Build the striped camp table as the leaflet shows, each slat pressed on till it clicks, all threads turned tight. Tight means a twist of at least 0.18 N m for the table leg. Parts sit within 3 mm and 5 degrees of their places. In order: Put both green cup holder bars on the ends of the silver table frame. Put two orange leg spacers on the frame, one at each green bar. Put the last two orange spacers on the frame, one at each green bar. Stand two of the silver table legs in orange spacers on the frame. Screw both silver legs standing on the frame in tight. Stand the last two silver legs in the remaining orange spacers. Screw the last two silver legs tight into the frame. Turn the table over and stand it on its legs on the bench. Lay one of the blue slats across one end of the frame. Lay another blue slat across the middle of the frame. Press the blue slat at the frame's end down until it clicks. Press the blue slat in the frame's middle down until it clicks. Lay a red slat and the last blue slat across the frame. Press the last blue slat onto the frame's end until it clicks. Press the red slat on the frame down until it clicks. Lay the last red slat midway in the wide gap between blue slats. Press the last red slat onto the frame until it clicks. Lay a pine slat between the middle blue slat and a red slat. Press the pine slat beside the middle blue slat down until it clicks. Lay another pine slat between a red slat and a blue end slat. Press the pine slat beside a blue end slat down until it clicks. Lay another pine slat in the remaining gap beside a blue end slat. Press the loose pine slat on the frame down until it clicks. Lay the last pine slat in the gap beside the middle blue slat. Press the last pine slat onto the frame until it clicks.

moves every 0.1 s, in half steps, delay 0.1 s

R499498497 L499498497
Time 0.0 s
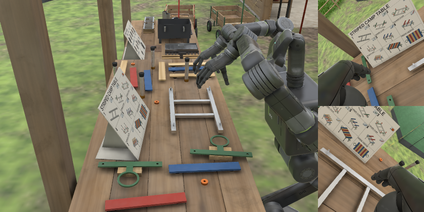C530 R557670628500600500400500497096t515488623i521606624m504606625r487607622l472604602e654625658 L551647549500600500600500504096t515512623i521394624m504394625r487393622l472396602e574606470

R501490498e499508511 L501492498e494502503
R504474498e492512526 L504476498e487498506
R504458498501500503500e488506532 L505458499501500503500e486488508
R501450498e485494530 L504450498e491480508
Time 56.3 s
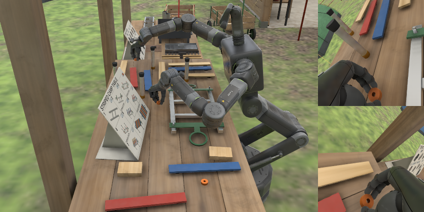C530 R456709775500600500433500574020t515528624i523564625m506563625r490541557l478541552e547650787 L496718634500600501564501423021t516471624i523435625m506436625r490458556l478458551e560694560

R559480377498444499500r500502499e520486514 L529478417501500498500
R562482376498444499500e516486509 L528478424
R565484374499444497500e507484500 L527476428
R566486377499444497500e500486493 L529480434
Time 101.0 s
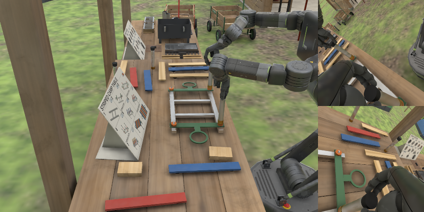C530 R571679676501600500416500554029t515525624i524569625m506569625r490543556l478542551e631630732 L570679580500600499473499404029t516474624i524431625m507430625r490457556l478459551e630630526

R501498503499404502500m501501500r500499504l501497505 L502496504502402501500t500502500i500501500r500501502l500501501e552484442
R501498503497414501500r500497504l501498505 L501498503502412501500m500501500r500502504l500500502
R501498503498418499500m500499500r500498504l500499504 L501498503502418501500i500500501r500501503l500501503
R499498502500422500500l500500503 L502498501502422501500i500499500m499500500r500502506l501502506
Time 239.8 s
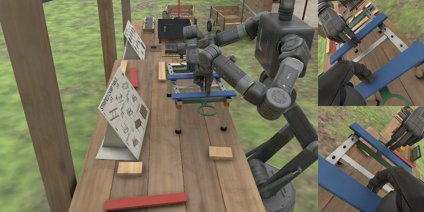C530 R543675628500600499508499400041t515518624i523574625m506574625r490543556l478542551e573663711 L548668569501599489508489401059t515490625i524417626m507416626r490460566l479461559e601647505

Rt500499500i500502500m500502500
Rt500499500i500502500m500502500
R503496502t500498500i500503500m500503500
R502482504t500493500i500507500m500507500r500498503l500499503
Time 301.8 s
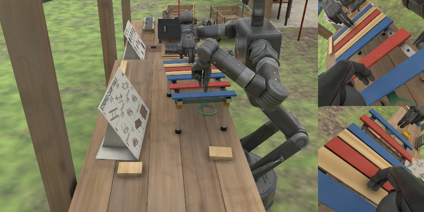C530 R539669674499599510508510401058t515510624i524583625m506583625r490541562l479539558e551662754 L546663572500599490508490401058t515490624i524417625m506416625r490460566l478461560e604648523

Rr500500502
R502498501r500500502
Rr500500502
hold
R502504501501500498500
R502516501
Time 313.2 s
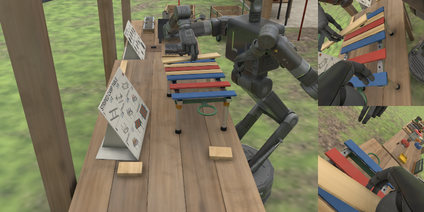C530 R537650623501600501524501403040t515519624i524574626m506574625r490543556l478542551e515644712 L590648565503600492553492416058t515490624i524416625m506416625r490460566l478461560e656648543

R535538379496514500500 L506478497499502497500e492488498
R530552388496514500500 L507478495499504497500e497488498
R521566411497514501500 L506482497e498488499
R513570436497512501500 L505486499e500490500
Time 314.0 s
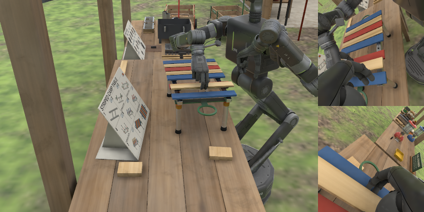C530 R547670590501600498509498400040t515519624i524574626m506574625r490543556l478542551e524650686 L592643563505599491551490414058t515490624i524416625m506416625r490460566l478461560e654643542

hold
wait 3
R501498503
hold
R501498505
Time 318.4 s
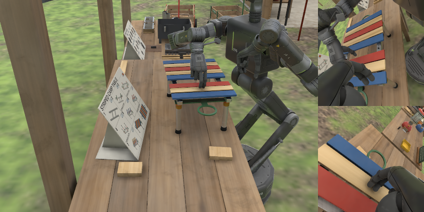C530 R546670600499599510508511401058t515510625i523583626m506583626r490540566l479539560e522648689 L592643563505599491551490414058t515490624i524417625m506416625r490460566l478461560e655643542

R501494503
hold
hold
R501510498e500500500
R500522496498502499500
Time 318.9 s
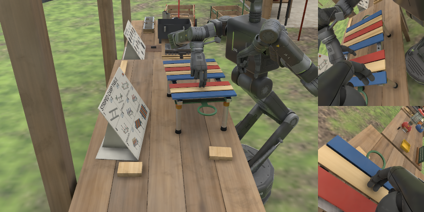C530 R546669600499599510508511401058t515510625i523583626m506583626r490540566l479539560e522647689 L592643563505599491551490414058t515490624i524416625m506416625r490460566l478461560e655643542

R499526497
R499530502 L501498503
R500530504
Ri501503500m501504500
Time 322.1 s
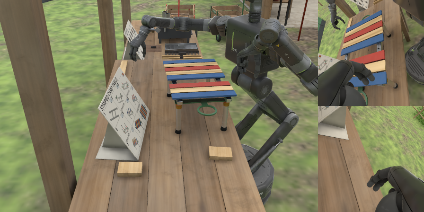C530 R463683715502600503424503435059t515510625i524583626m506584625r490540566l479539560e537651780 L592642563505599491551490414058t515490624i524416625m506416625r490460566l478461560e655643542

R436544604498534503500e514498512
R438546605498534503500e508498507
R439550603498536503500
R443558599498536503500
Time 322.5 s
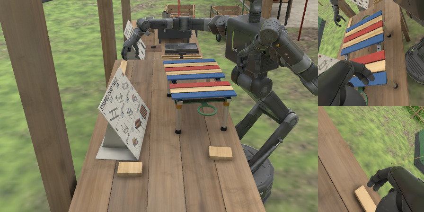C530 R449693739501600501409501458059t515510625i524583626m506584625r490540566l479539560e540651783 L592642564505599491551490414058t515490624i524416625m506416625r490460566l478461560e655643542

R447568592501536503500
R451574585501536503500
R461580568498534503500
R473576547498528503500
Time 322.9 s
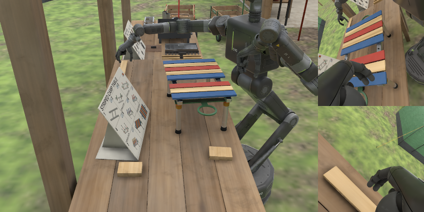C530 R437708760500600500401500484059t515510625i524583626m506584625r490540566l479539560e537656779 L592642564505599491551490414058t515490624i524416625m506416625r490460566l478461560e655643542

R485558526501520503500
R493532508501512503500
R497516501
R500508500
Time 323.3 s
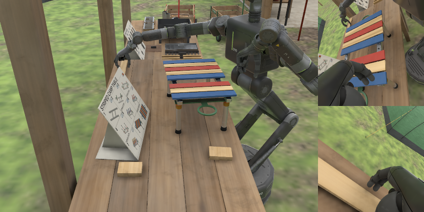C530 R433720767498600499400498500059t515510625i524583626m506584625r490540566l479539560e535661774 L592642564505599491551490414058t515490624i524417625m506416625r490460566l478461560e655643542

hold
hold
hold
hold
hold
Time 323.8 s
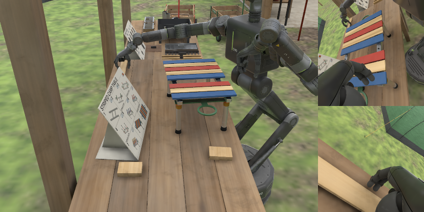C530 R433722767498600499400498500059t515510625i524583626m506584625r490540566l479539560e535662774 L592642564505599491551490414058t515490624i524417625m506416625r490460566l478461560e655643542

R500496496
R501496494
hold
hold
hold
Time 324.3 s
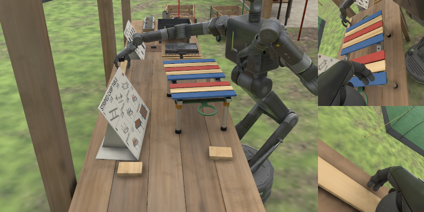C530 R433722767498600499400498500059t515510625i524583626m506584625r490540566l479539560e535662774 L592642564505599491551490414058t515490624i524417625m506416625r490460566l478461560e655643542

R497508501t500504500i500495500m500495500
R496516500503500499500t500510500i500490500m500489500
R497512498t500511500i500488500m500488500
Rt500511500i500494500m500493500
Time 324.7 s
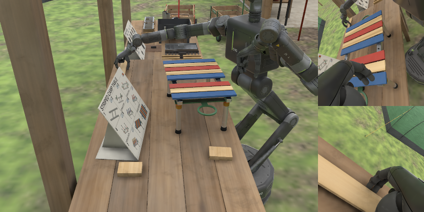C530 R432724767498600500400498500045t515516625i524576626m506576626r490540566l479539560e534663772 L592642564505599491551490414058t515490624i524417625m506416625r490460566l478461560e655643542

Rt500500499i500499500m500499500
R502500501t500507499i499496499m500497499r500500499l500500499
Rt501513497i499493498m500494497r500500497l500500497
Rt501518496i499491498m500492497
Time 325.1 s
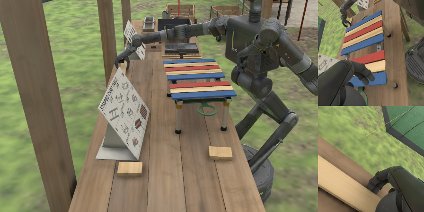C530 R432724767498600501400498500042t515517624i524574626m506574626r490540565l479539559e534663772 L592642564505599491551490414058t515490624i524416625m506416625r490460566l478461560e655643542

Rr500500497l501500497
R501496498t501518497i499490499m500491498r500500497l501501497
R501490498
R500480500i499490498r500500497l500500498
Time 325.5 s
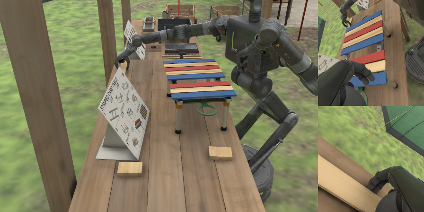C530 R432724767498600501400498500040t515518624i524573626m507573625r490540561l479540555e534663772 L592642564505599491551490414058t515490624i524416625m506416625r490460566l478461560e655643542

R502452497l500500498
R507424488i499491498r500501497l500500498
R518400473
R529386457498500499500l500501498e519454536
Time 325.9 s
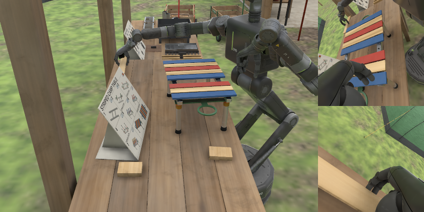C530 R433713765498600501400498500040t515518624i524573625m507573625r491541558l479540553e535659775 L592642564505599491551490414058t515490624i524417625m506416625r490460566l478461560e655643542

R541386436r499501499
R550400420
R557414408498494499500
R565422399498488499500t502519496m499492498r500501499l500501499
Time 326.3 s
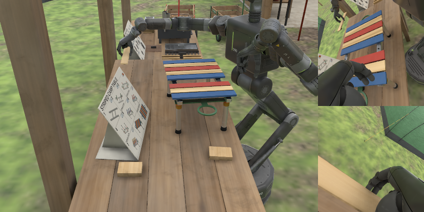C530 R442690751498600500400498500040t515518624i524573625m507573625r490542557l478541551e539651782 L592642564505599491551490414058t515490624i524416625m506416625r490460566l478461560e655643542

R570434395498478499500
R570440390497470498500
R570448390497466498500
R574454388498462499500e486492488
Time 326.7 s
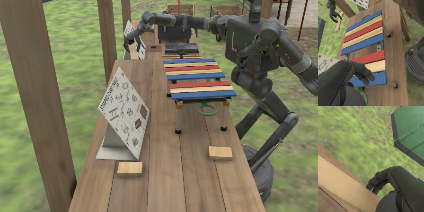C530 R456677728498600498401498483040t515518624i524573625m506573625r490543556l478542551e540649783 L592642564505599491551490414058t515490624i524416625m506416625r490460566l478461560e655643542

R575458389498460499500
R577460390498460499500
R578464388498460499500
R578468388498460499500
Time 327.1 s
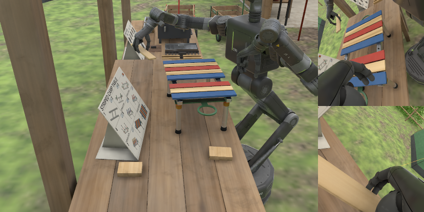C530 R473668704498600498411497455040t515518624i524573625m506573625r490543556l478542551e536648779 L592642563505599491551490414058t515490624i524417625m506416625r490460566l478461560e655643542

R577470390498462499500
R579472391498462499500
R581474390498462499500e457498434
R583476391500462500500e458494428
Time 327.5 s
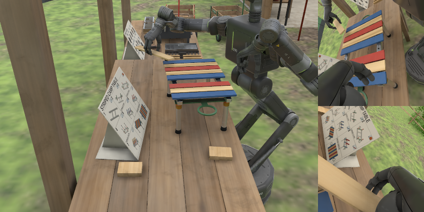C530 R490662680499600497427497431040t515518624i524573626m506573625r490543556l478542551e527650768 L592643563505599491551490414058t515490624i524417625m506416625r490460566l478461560e655643542

R583478391499462502500
R585482392499460502500
R586488395500460500500
R586488395500462500500
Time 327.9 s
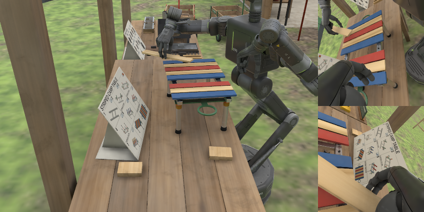C530 R508658656499600497450497413040t515518624i524573626m506573625r490543556l478542551e519649750 L592643563505599491551490414058t515490624i524416625m506416625r490460566l478461560e655643542

R586494395500462500500
R588500398500462500500
R590512399500462500500
R584522405500462500500e505504404
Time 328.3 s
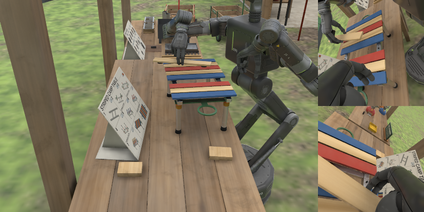C530 R527658633500600498477498403040t515518624i524573626m506573625r490543556l478542551e514648727 L592643563505599491551490414058t515490624i524417625m506416625r490460566l478461560e655643542

R576540419500462500500
R561550438497466501500
R536544465497476501500
R517528487498486499500
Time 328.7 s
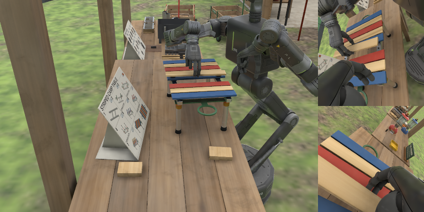C530 R543667616500600498504498400040t515518624i524573626m506573625r490543556l478542551e516651709 L592643563505599491551490414058t515490624i524416625m506416625r490460566l478461560e655643542

R504514498498494499500
R503506499
R502502501500500500500
hold
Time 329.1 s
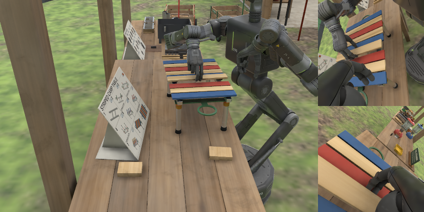C530 R544671614500600498508498400040t515518624i524573626m506573625r490543556l478542551e517655707 L592643563505599491551490414058t515490624i524416625m506416625r490460566l478461560e655643542

hold
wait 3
R501496505
R500496507
hold
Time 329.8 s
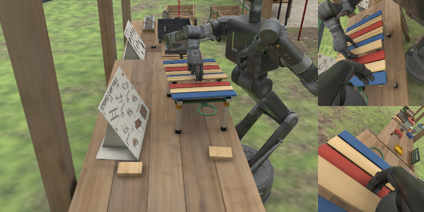C530 R544671615501600498508498400040t515518624i524573626m506573625r490543556l478542551e517655707 L592643563505599491551490414058t515490624i524416625m506416625r490460566l478461560e655643542

hold
hold
R502504504
R507508504497498501500
hold
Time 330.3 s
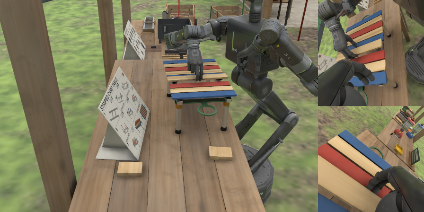C530 R544671615500600498508498400040t515518624i524573626m506573625r490543556l478542551e517655708 L592643563505599491551490414058t515490624i524416625m506416625r490460566l478461560e655643542

R501500503499500502500
hold
hold
Rt501513498i499493499m500494499
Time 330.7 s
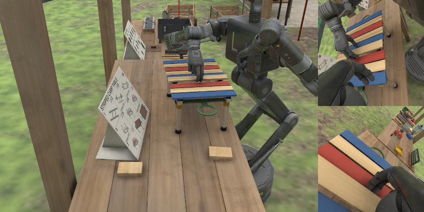C530 R544672615500600497509497400040t515518624i524573626m506573625r490543556l478542551e517656708 L592643563505599491551490414058t515490624i524417625m506416625r490460566l478461560e655643542

R502500501t500505500i500498500m500498500
Rt500499500i500501500m500501500
Rt500499500i500501500
R501500503498502499500t500498500i500502500m500502500
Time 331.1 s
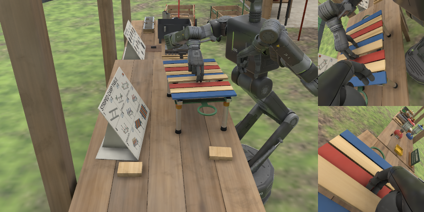C530 R544672615500600497509497400043t515517624i524575626m506575626r490543556l478542551e517656708 L592643563505599491551490414058t515490624i524416625m506416625r490460566l478461560e655643542

Rt500497500i500502500m500502500
R500492504500500500500t501494500i500506500m500506500r500499502l500499501
R499486509502500501500t501490500i500508500m500508500r500497503l501497503
R498482527509500501500t500494500r500498506l500499504
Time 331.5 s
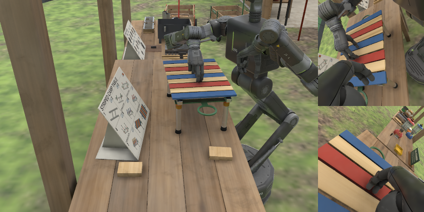C530 R544671615500600497508497400051t515513624i524579626m506579626r490542557l478541551e517655708 L592643563505599491551490414058t515490624i524416625m506416625r490460566l478461560e655643542

R498486543518500501500t500499500l500499503
R497492542518500501500r500500503l500500505
R498500531513500501500r500500502l501499504
R500502516r500500502l501500504
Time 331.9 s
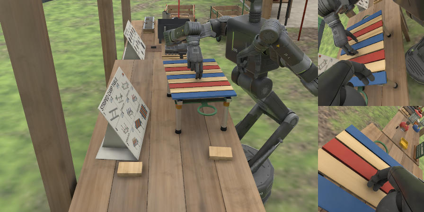C530 R543669623499600508508508401059t516510624i524584626m506584626r490540562l478539557e516651709 L592643563505599491551490414058t515490624i524416625m506416625r490460566l478461560e655643542

Rr500500502
Rr500500502l500500501
Rr500500502
R501500503
R500508504500498500500
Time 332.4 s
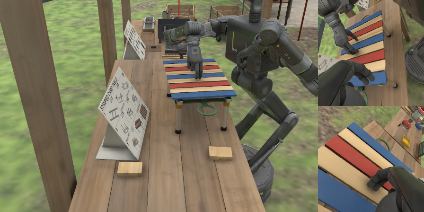C530 R544670624499599510508510401059t516510624i524584626m506584626r490540565l478539559e516651710 L592643563505599491551490414058t515490624i524416625m506416625r490460566l478461560e655643542

R500520504
R501524503
R500532504
R500532504i500501500
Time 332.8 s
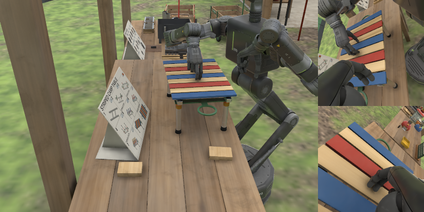C530 R544671624499600508509508401057t516510624i524582625m506582625r490540566l478539559e516653711 L592642563505599491551490414058t515490624i524417625m506416625r490460566l478461560e655643542

Rm501502500
hold
R499526506m501503501
R499516506i500503501
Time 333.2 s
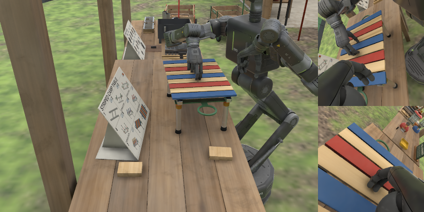C530 R544672623499600506508506401056t516510624i524582625m506581624r490540566l478539559e516654711 L592643563505599491551490414058t515490624i524417625m506416625r490460566l478461560e655643542

R499500506
R500466504i500503501m501503501
R499430502
R499404502i500499500m500499500
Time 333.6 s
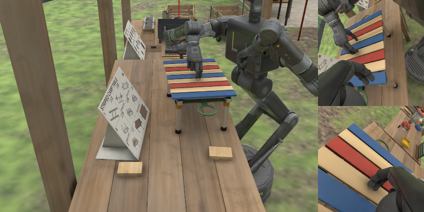C530 R543667624499600509509509401060t516510624i524585626m507585626r490540566l478539559e516651710 L592643563505599491551490414058t515490624i524417625m506416625r490460566l478461560e655643542

R502400504
R502422504
R502454504
R501478503
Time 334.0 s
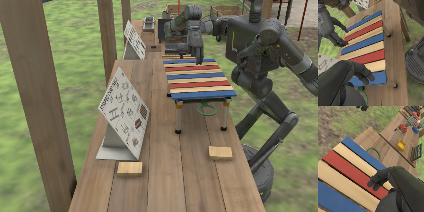C530 R543649624499599510509510401059t516510624i524584626m507584626r490540566l478539559e516639705 L592643563505599491551490414058t515490624i524416625m506416625r490460566l478461560e655643542

hold
hold
hold
hold
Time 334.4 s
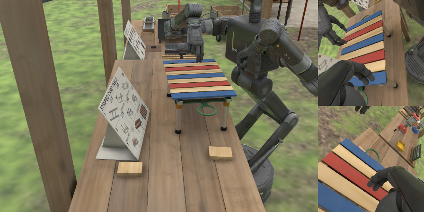C530 R543648624499599510509510401059t516510624i524584626m507584626r490540566l478539559e516638705 L592643563505599491551490414058t515490624i524417625m506416625r490460566l478461560e655643542

hold
hold
hold
hold
